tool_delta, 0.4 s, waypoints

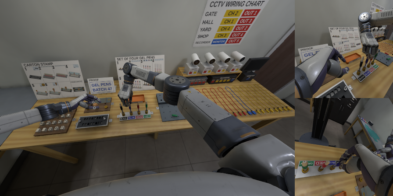R -120 517 402, 3 100 -7, -39 -6 -92, 5, tips 15 37 124, 23 55 125, 7 58 126, -10 41 61, -21 40 55. L -305 482 372, 72 68 12, -13 30 -94, 10, tips 15 -29 124, 15 -64 125, 7 -44 74, -10 -40 66, -21 -39 60. Base. Head -7 49. Camera 656, 0 75 66, 100 0 0

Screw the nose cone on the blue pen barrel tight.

R500500500500500500508t500495500i500505500m500505500r500500500l500500500 L500500500500500500501t500500500i500500500m500500499l500500500 B500500500
